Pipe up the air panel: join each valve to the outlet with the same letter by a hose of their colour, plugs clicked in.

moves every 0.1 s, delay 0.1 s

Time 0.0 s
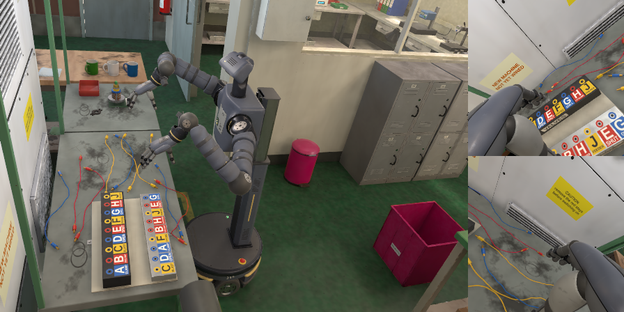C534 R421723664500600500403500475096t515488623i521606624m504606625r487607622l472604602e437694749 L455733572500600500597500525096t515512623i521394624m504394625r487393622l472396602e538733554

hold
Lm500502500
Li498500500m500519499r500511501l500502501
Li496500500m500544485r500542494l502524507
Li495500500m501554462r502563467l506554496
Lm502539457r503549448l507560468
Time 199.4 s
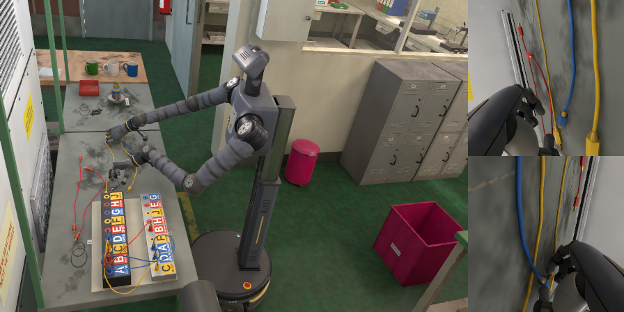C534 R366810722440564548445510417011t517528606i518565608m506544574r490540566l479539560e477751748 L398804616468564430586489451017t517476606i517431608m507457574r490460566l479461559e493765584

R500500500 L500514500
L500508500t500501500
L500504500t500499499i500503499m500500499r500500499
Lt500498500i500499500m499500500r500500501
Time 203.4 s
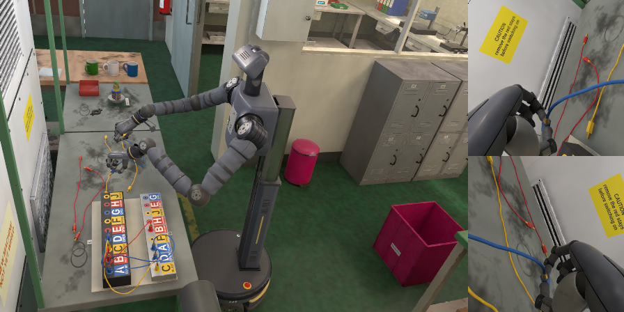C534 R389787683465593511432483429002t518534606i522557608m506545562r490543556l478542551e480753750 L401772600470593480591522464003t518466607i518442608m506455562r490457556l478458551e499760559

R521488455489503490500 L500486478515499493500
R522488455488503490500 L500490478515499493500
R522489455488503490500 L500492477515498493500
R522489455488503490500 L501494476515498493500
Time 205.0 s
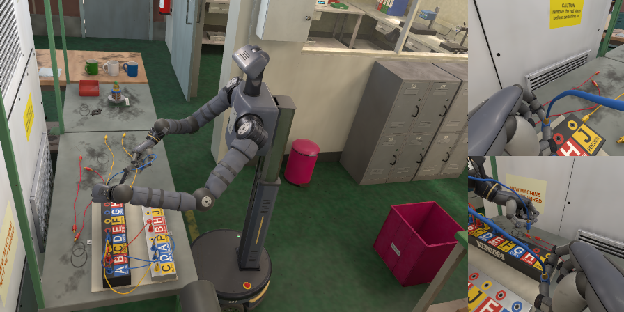C534 R434770603515581443411486457002t519534606i522557608m506545562r490543556l478542551e479767709 L404779562501577564599507490003t518466607i518443608m506455562r490457556l478458551e503754549

R513503474493502495500 L501528493503499494500t502480488i504518488
R507502488496501497500t502510495 L500514498501500497500t503478486i504520486
R502501498498500499500 L500504501t502482489i502517489l500499500
Lt502485492i503513492
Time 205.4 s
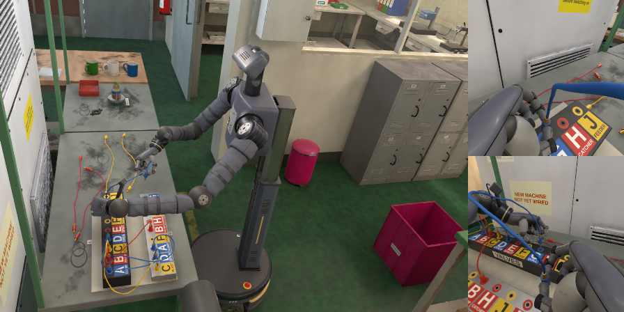C534 R438771595518576438410488459002t519534606i522557608m506545562r490543556l478542551e483769703 L405786560505574567600502490003t518466607i519442608m506455562r490457556l478458551e501753550

Lt501489494i502510494
hold
hold
hold
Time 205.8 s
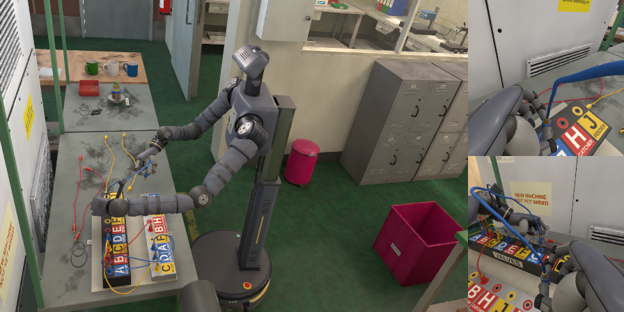C534 R438771596518576438410488459002t519534606i522557608m506545562r490543556l478542551e483769704 L405786560505574567600502490002t518466606i520443608m506455562r490457556l478458551e501753550

L501504500500500503500
L501509499501499506500
L501510499
L501508499500500502500
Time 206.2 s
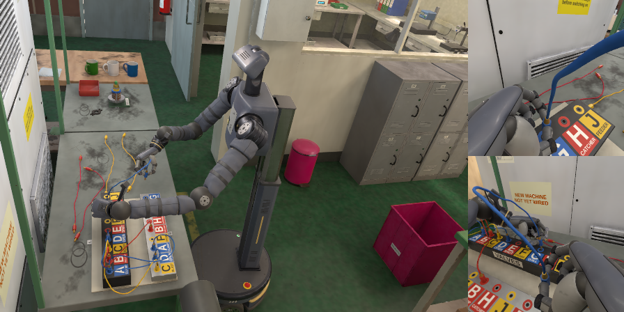C534 R438771596518576438410488459002t519534606i522557608m506545562r490543556l478542551e483769704 L405789560501574567599507491002t518466606i520443608m506455562r490457556l478458551e502756551

L500507500
L500507501500500500500
Rt503510495i499489492 L500509500500500499500t501487493i500512493
L500510500t502485491i501514491
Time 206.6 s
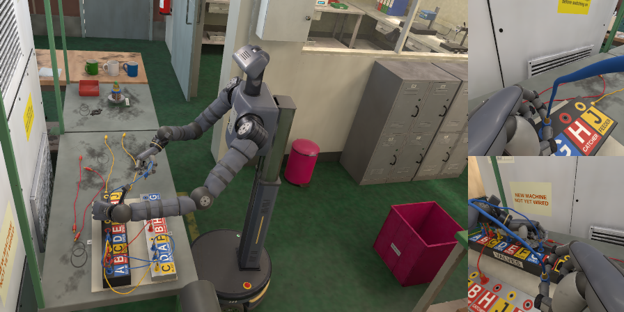C534 R438771596518576438410488459002t519534606i522557608m506545562r490543556l478542551e483769704 L405791560500574567599508491003t519466606i520443608m506455562r490457556l478458551e502756551

L500509501t502482490i502516490
Lt502480488i504517488
Lt501478486i504519486
Lt502476484i505521484
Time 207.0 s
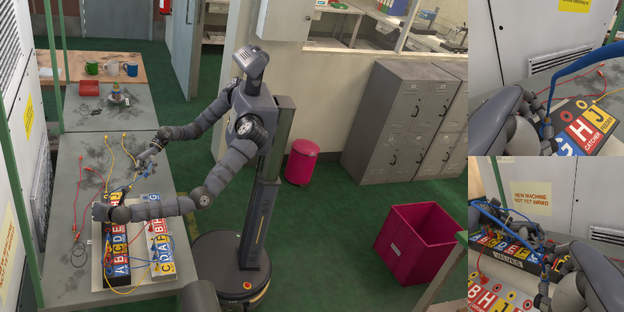C534 R438771596518576438410488459002t521534606i523557608m506545562r490543556l478542551e483769704 L405793559500574567599508491003t520466606i519443607m506455562r490457556l478458551e502756552

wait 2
Li505521485
Lt501480487i504518488
L500502501t500492496i501508496
L500501501t500501500i500499500
L501500501t500502500i500498500
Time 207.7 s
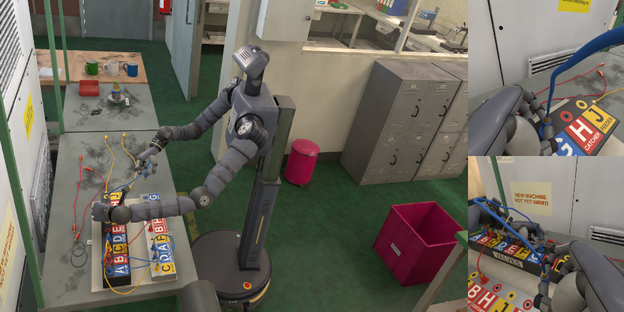C534 R438771596518576438410488459002t521534606i523557608m506545562r490543556l478542551e483769704 L405793559500574567599508491003t520466607i518443608m506455562r490457556l478458551e502756552

L501500501499500500500t500504501i499496500
L500498501493500500500
L500495501486500500500t500501500i500498500
L500493500482499501500t499499499i500498500m500501505r500502504l501502503
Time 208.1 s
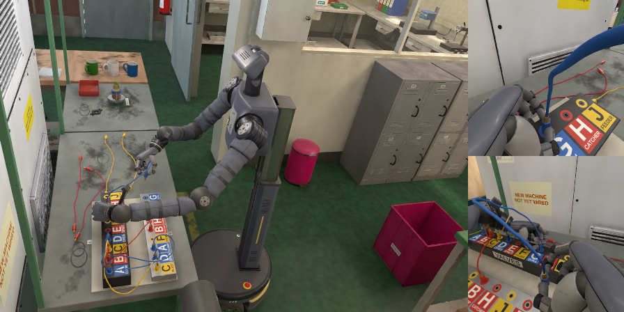C534 R438771596518576438410488459002t521534606i523557608m506545562r490543556l478542551e483769704 L405793560501577564599507491008t520470607i518439608m506455562r490457556l478458551e503756551

L500494500481499500500t498499499m500502507l501503504
L500494501482499500500m500502507r500502507l500501503
R500500500 L499494501482499500500m500500506r500500504l501502503
L500495501481500500500t499500500m500500505r500500502l501502503
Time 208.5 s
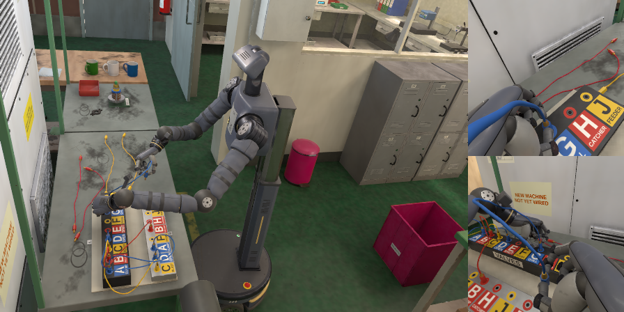C534 R438771596518576438410488459002t521534606i523557608m506545562r490543556l478542551e483769704 L405791559501592540599503491007t518469606i518437608m506457569r490459560l478460554e506756548

L500494501482500500500r500500502l501502503
L500497501489500500500r500500502l500500502
Lr500500502
Lr500500502l500499501
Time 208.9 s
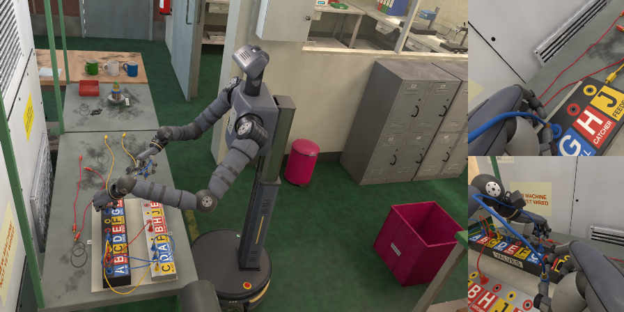C534 R438771596518576438410488459002t521534606i523557608m506545562r490543556l478542551e483769704 L405789558502598517600500491007t518469606i518437608m506457574r490459564l479462558e506755546

Ll500499501
hold
Lt500498500i500501500l500500501
Lt500495500i500505500
hold
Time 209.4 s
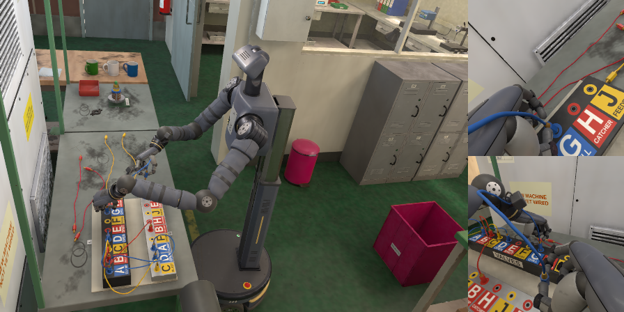C534 R438771596518576438410488459002t521534606i523557608m506545562r490543556l478542551e483769704 L405789558502598517600500490006t518468606i518438608m506457574r490459566l478461559e506755547

Li501505500
Li501505500
Lt500499500i501505500
Lt500503500i500502500
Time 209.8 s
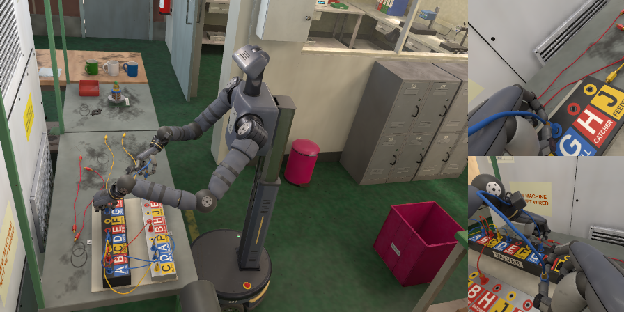C534 R438771596518576438410488459002t521534606i523557608m506545562r490543556l478542551e483769704 L405789558502598517600500490000t518464606i519443608m506457574r490459566l478461560e506755547

L500500500t501496497i501506496m500500499r500500499l501500499
Lt502484491i503515490m500500497r500500497l501499498
Lt503476485i505521484l501500497
Lt503476484i505521483m500500497r500500497l501500497
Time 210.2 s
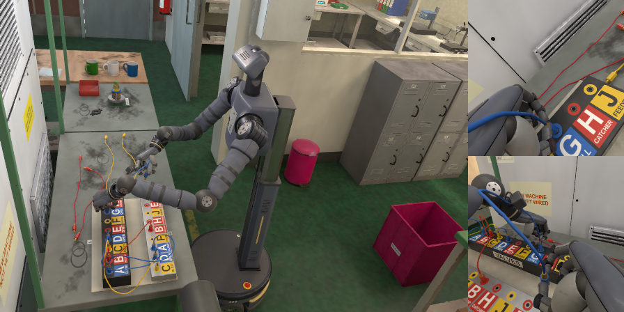C534 R438771596518576438410488459002t521534606i523557608m506545562r490543556l478542551e483769704 L405789558502598517600500490000t518465606i519445608m507457572r490459564l479461558e506755547

Lt503479487i505519486m500500497r500500497
Lt502483490i503516490m500500497r500500497l500500498
L500501500t502487493i503512493m500500497r500500497l500500498
L500502500m500500497l500500498
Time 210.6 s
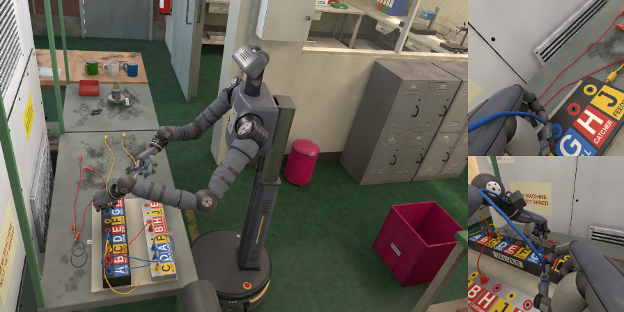C534 R438771596518576438410488459002t521534606i523557608m506545562r490543556l478542551e483769704 L405789558502598517600500490000t518465607i519445608m507457569r490459561l479461555e506755547

L501506500t502485491i503514491m500500497r500499497l500499498
L501511499500500499500t502482490i504516489m500500497l500499498
L501516499500500497500t502480488i504518487m500499498r500499498
L501520499t503478486i505520485m500499498l500499499
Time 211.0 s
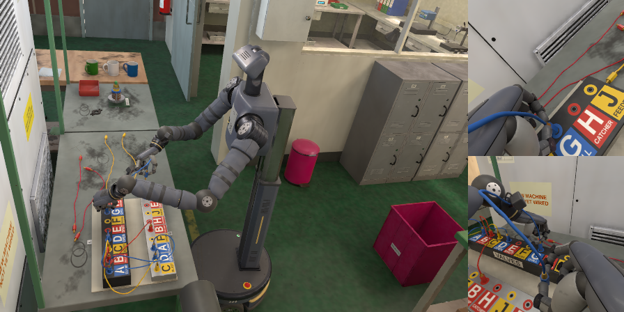C534 R439771596518576438410487459002t521534606i523557608m506545562r490543556l478542551e483769704 L405789558501598518600500491000t518465607i519445608m507457564r490459558l479460552e506754547

L502521499499500497500t503476484i505522483m500499499r499499499
Lt503474482i505523482m500499499l500499499
Lt503474483r500499499
Lr500499499
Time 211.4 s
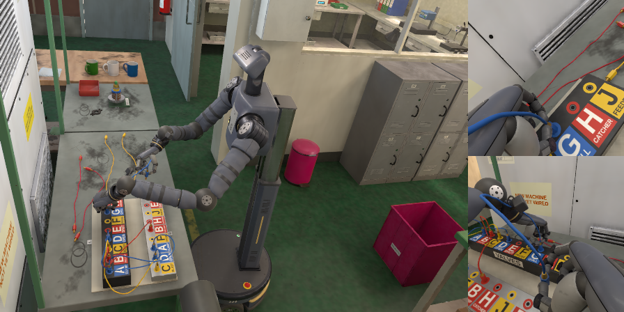C534 R439771596518576437410487459002t521534606i523557608m506545562r490543556l478542551e483769704 L405791558503598517600499491000t518465606i519445608m507455563r490458556l478459551e505755547

hold
R497516498501500498500 L501510499500500499500t502480489i504518488m500501502r500500501l500500501
R497536497501500495500 L501503500500500500500t500497501i500499499m500501505r500503503l501501503
R499547496500500493500 L500501500500500501500t497516506i497479504m500501510r500503506l501502507
R500546497500500493500 L500501500t495522505i496473504r500501505l500501505
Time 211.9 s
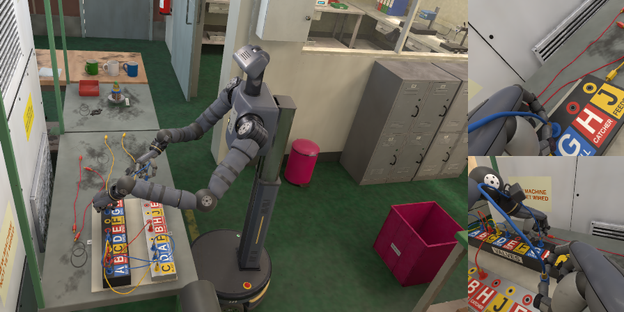C534 R438778596521576438409491459002t521534606i523557608m506545562r490543556l478542551e485771704 L405791558502598517600499491000t518464607i519445608m507456565r490458557l478459552e506755547

R500532499500500495500 L501500500t495525503i497477503m499500506r500500504l500501502
R500513501 L500497499t500512499i499491500l500500502
Rt503511494i498488492 L499485493t502503499m500500501r500500502
Rt502510495i497489493 L498471487500500501500r500500502
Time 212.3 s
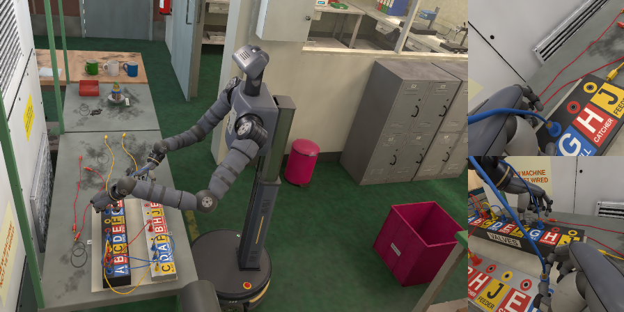C534 R439792595526574438409498459002t521534606i523557608m506545562r490543556l478542551e488773704 L405790558502599517600500491036t514489611i515419612m506456574r490460563l478461557e506755547

L498459484499500503500r500500502l500500501
Ri502491495 L499451484498500505500
R500500500 L503448491496500509500r500500501
L508449500493499513500
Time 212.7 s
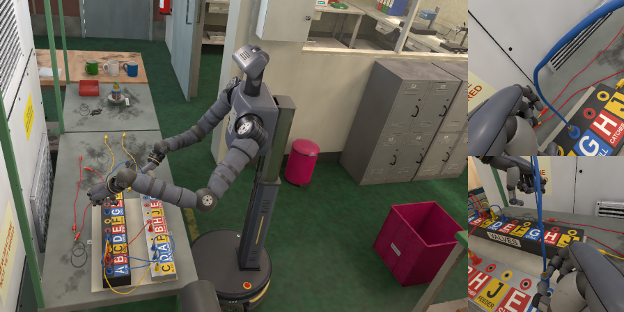C534 R439792595526574439409498459002t522533606i519557607m506545562r490543556l478542551e488773704 L404774551497599515599504491036t516488611i515419612m506456574r490460565l478460559e506749542

L517457514490498513500
L524466529488498512500
L528475538487498511500
L529479542487497511500
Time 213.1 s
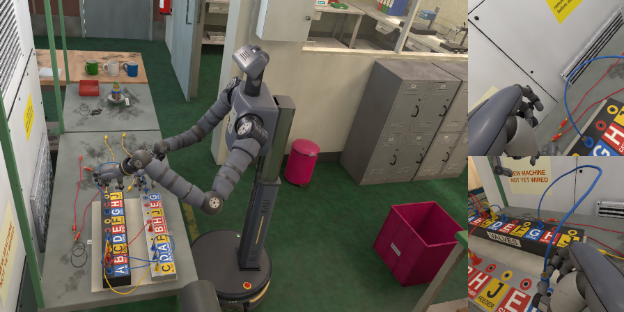C534 R439792595526574439409498459002t522533606i519557607m506545562r490543556l478542551e488773704 L410755557479598500597521491035t516488611i515419612m506456574r490460566l478460559e512749537

L526483539489497509500
Rt499510495 L521486532491497507500
L513492519494498504500
L505497507
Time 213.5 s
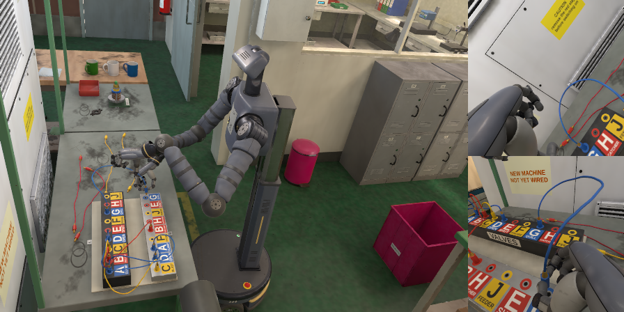C534 R439792595526574438409498459002t522533606i519557607m506545562r490543556l478542551e488773704 L420747573466592481594532491035t516488611i515419612m506456574r490460566l478460559e514752539

hold
hold
hold
hold
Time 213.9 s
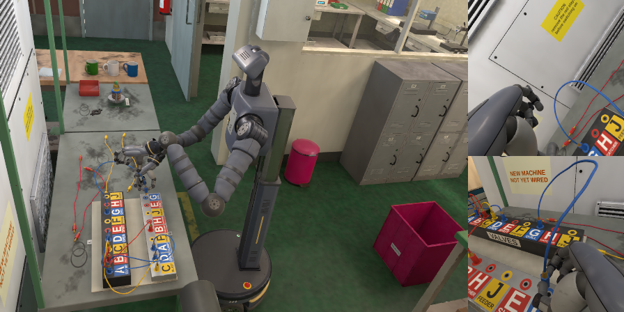C534 R439792595526574439409498459002t522534606i519557608m506545562r490543556l478542551e488773704 L421746574466592479594533491036t516488611i515419612m506456574r490460566l478460559e514752539

hold
R500503501501500502500t499510494
R500507501501500505500
R500508501501499506500
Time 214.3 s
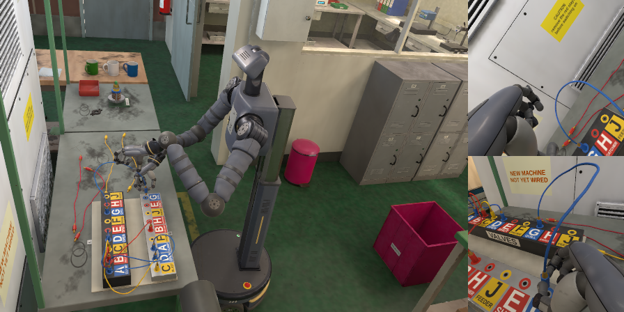C534 R439793595524575439409496459002t522534606i519557608m506545562r490543556l478542551e488773704 L421746574466592479594533491036t516488611i515419612m506456574r490460566l478460559e514752539

R500508501501499506500
R500508500501500504500
R500508500
R500507500t498510494i502490494
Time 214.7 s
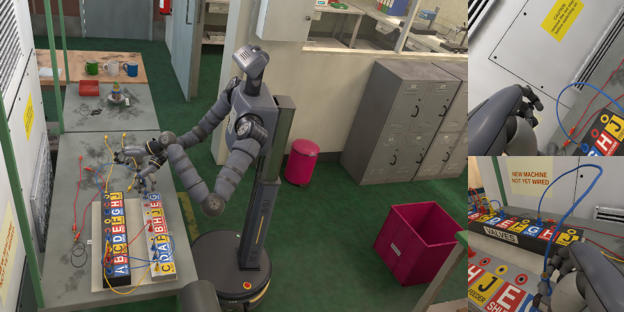C534 R438797595519578440410490458002t522534606i519557608m506545562r490543556l478542551e490774704 L421746574466592479594533491036t516488611i515419612m506456574r490460566l478460559e514752539

R500507501
R500508501
R499509501t499513493i501487492
R499508501t499515492i501485491
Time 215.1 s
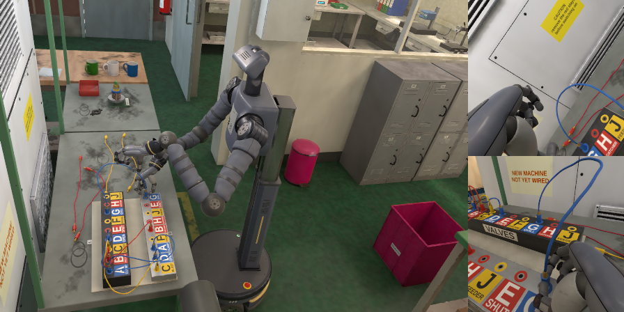C534 R439800596519578440410490458002t520534606i520557608m506545562r490543556l478542551e491775705 L421746575466592479594533491036t516488611i515419612m506456574r490460566l478460559e514752539

Rt500517490i502483489
Rt500520488i503481487
Rt500522486i504479485
Rt501523485i505479484
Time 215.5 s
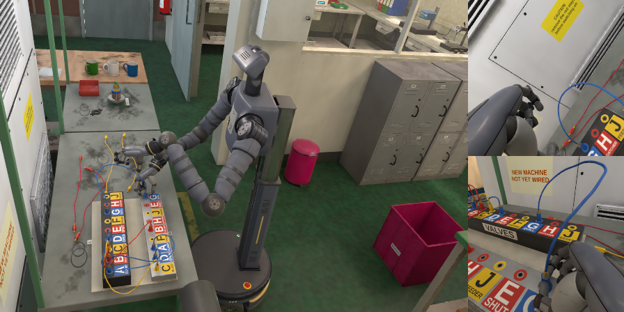C534 R438800595519577440410490458002t520534606i519557608m506545562r490543556l478542551e491775705 L421746574466592479594533491036t516488611i515419612m506456574r490460566l478460559e514752539

hold
hold
hold
hold
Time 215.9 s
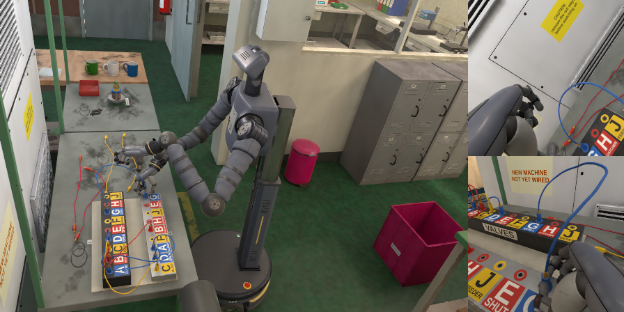C534 R438800595519577440410490458002t520534607i518557608m506545562r490543556l478542551e491775705 L421746574466592479594533491036t516488611i515419612m506456574r490460566l478460559e514752539

hold
R500502500t500517491i504484490
R500500500t500505498i501495498
Rt500499500i500501500
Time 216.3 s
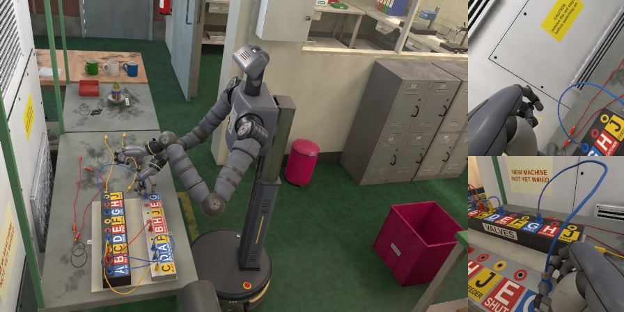C534 R438800595519578440410490458002t520534607i518557608m506545562r490543556l478542551e491775704 L421746574466592479594533491036t516488611i515419612m506456574r490460566l478460559e514752539

R500500500501500500500t500497500i500502500
R500497500507500501500t500496500i499504500
R500494499513501503500
R500493499516501503500t500499500i500503500m500500502r500499501l500499501e488491487
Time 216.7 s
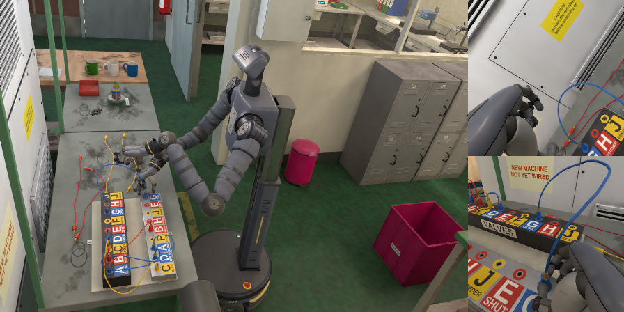C534 R438799596518582446410491458007t520530607i518560608m506545562r490543556l478542551e490774703 L421746574466592479594533491036t516488611i515419612m506456574r490460566l478460559e514752539

R501493499517501503500t499501500i500502500m500499506r500499502l500500503e486489486
R500493499517501503500t498501500m500498507r500498506l500499504e485488485
R501493499517501503500t498501500m500499507r500499504l501497504e482485486
R500494499517501503500t498501500m500500505l501498504e478480487
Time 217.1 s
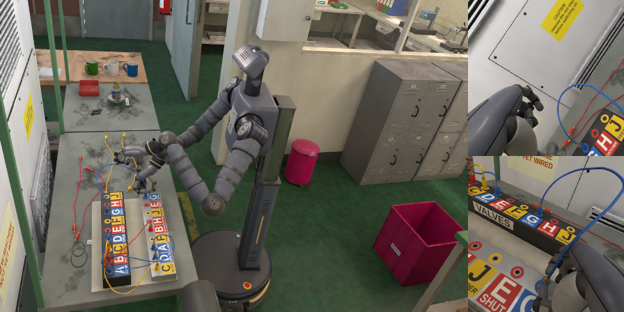C534 R438797596512594467409497458007t519530607i518562608m506543569r490541560l478541555e485770697 L421746574466592479594533491036t516488611i515419612m506456574r490460566l478460559e514752539

R500494499515501503500m500501504r500498503l501499504e478479488
R500496500509500502500r500498503l501500502e486486493
Rr500499503l501500502
R500500501501500500500
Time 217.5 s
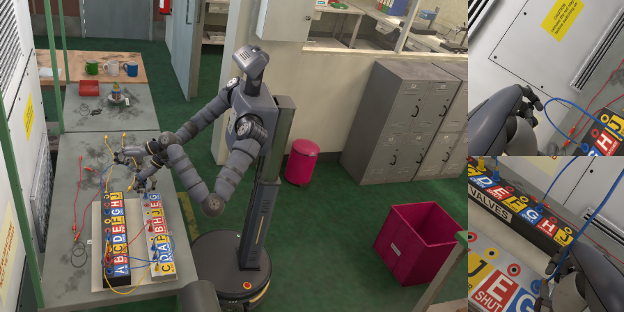C534 R438795596507598484409500458007t518531607i518563608m506544574r490539564l479539559e477762692 L421746574466592479594533491036t516488611i515419612m506456574r490460566l478460559e514752539

Rr500501501l500500501
Rr500501501
Rr500501501 L500500500
Rt500502500i500498500
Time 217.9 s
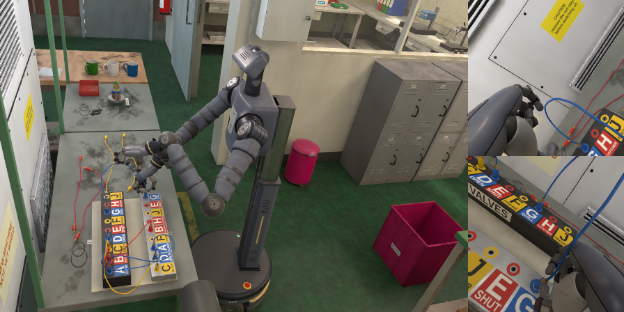C534 R438795597507599485409500458007t518531607i518563608m506544574r490540565l479539560e477762692 L421746574466592479594533491036t516488611i515419612m506456574r490460566l478460559e514752539

Rt500505499i500495500
hold
Rt500503500i501495500
Ri501495500
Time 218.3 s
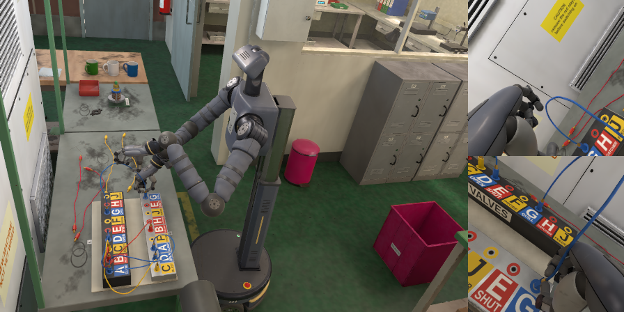C534 R438795597507599485409500458001t518535606i518558608m506544574r490540566l479539560e477762692 L421746574466592479594533491036t516488611i515419612m506456574r490460566l478460559e514752539

Rt500501500i501495500
Rt500497500i500499500
Rt501506496i501494496m500500499r500500499l500500499
Rt502517490i503484489m500500497r500500497l501500497
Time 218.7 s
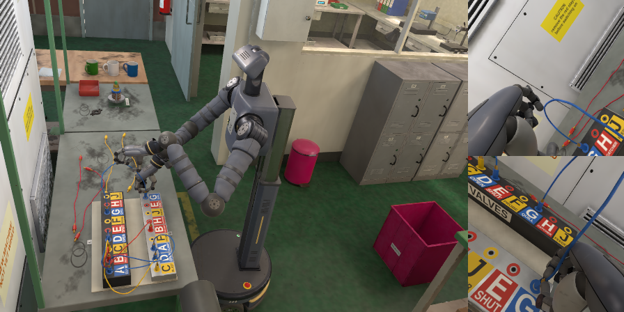C534 R438795597507599485409500458000t518535606i519555608m506544574r490540566l479539560e477762692 L421746574466592479594533491036t516488611i515419612m506456574r490460566l478460559e514752539

Rt503524484i505478483
Rm500500497r500500497l501501497
Rt503520487i504481486m500500497r500500497l501501497
Rt502517490i503483489m500500497
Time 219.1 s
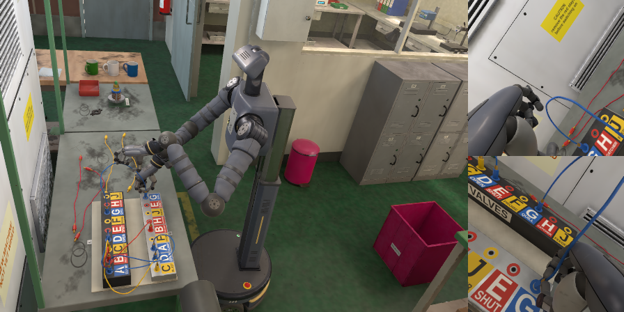C534 R438795597507599485409500458000t517536607i519555608m506544570r490540562l479540556e477762692 L421746574466592479594533491036t516488611i515419612m506456574r490460566l478460559e514752539

R501502500t503520488i504481487m500500497r500500497l500500498
R501503500t503522485i505479484m500500497l500500498e496497502
R500506500500500499500t503524483i505477482m500500497r500501497l500500498e494495504
R499510502501500498500t504525482i506476481m500500497l500501498e495496503
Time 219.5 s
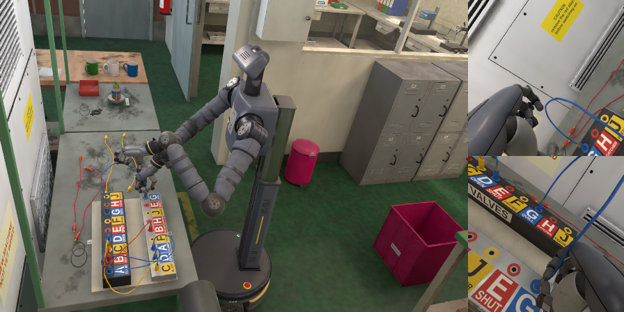C534 R438795596507599484409500458000t517536607i519555609m507544566r490540559l479540553e476762692 L421746574466592479594533491036t516488611i515419612m506456574r490460566l478460559e514752539

R499514503e496497503
R499517504502501498500m500501498r500501499l500501499e497498503
R500517504e499500502
hold
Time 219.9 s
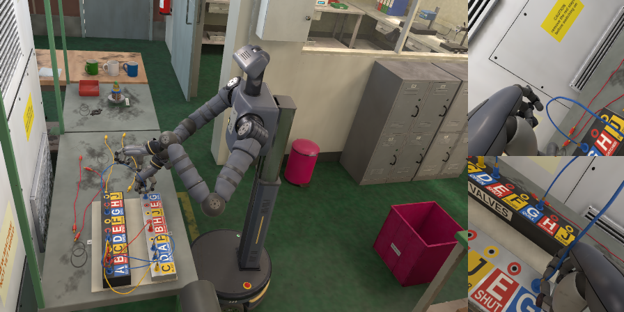C534 R438796596508598485409501459000t518536606i519555608m507545563r490541557l478541552e474759693 L421746574466592479594533491036t516488611i515419612m506456574r490460566l478460559e514752539

Rr499501499l500501499
hold
Lt500497497i500503496
R500508502501500500500t502519489i504483487m500500502r500500501l501499501e497498503 Lt501495496i501505496
R501502501500500501500t500504497i500500496m500499506r501497503l501498505e492492505 Li501505497
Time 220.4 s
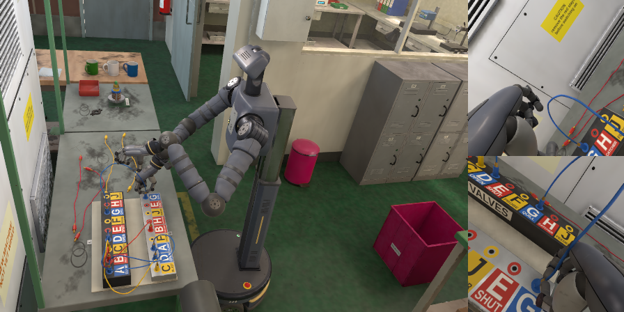C534 R438796596508598485409501459000t518536606i519555608m507545563r490542556l478542551e473759693 L422746574466592479594533491032t516486609i516421609m506456574r490460566l478460559e514752539

R501500500t499489500i498515499m500497508r500499506e494493504 Lt501495498i501504499
R500499500t499485501i498519500m500499508r500499505l501498506 Lt500498499i500502499
R500497501t499484502i498516501l500499504 Lt500493499i501507498m500500498r500500498l501500499
R500496502t499492500i499506500m500501503r500500502l500499503 Lt500499500i500501500m499500500r500500501l501500501
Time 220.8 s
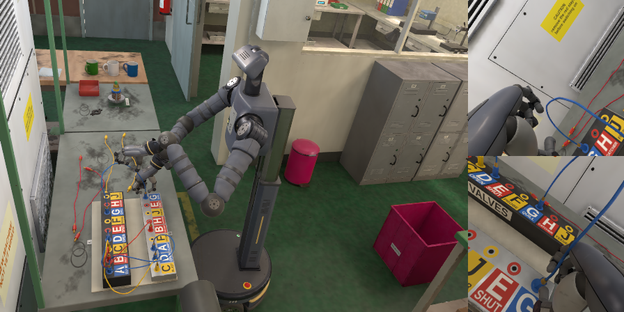C534 R438796597507599485409500459017t517525607i517570608m507543572r490540562l479539557e471756694 L421746574466592479594533491025t516481606i516426607m506456574r490460566l478460559e514752539

R498488507t500498499r500500502 Lt500495499i500505499m500500499r500500499l501500499
R495478513499499500500r500500502 Lt500501500i499498501m500500501r500500501l500500501
R492470520498498500500r500500502 Li500498501
R491466526496498501500r500500502
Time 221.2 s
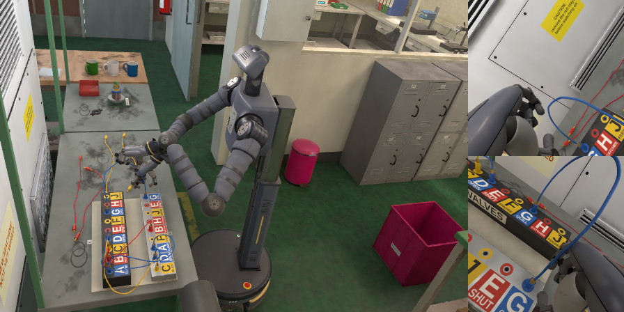C534 R436789600507598484409500458023t517521606i516573607m507543574r490540564l478539559e469755697 L421746574466592479594533491020t516478606i517429607m506456573r490460566l479461559e514752539

R489471533493496501500
R488478539491494501500 L501501501
R486486543490493501500 L508513508495499501500
R486492545490493502500 L517528518489497502500
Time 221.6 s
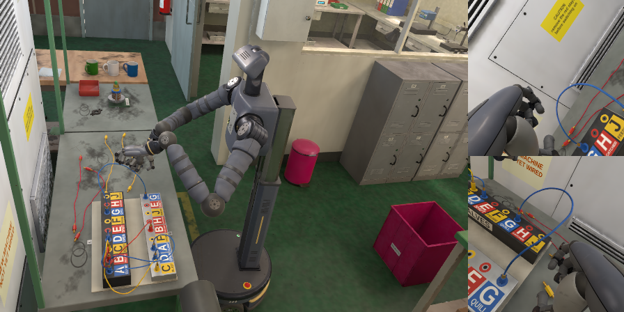C534 R431777615508596473413494452023t517521606i516573607m507543574r490540566l479539559e467753713 L421747574465591478594533491022t516479606i517427608m506456574r490460566l479461560e514752539

R486495546490493502500 L522537524486495502500
R486497546490493502500 L523541526485495503500
R485500545492494503500 L520543528484495502500e505522521
R485502545494495504500 L517544529484495500500e499521527
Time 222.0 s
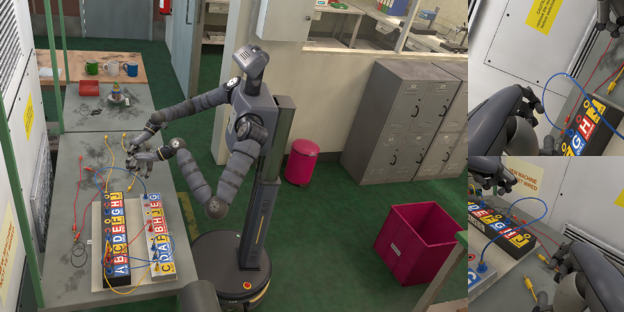C534 R422775637508591459419482444023t517521606i516573607m507543574r490540566l479539559e473751741 L431766586466582454594533490023t516479606i517427608m506456574r490460566l479461560e518763548

R485505545495497505500 L510543531484495498500e494521533
R485507545497498506500 L504543533484496496500
R486509545500500506500 L495541535485497492500
R486511544501502507500 L486539536486498489500
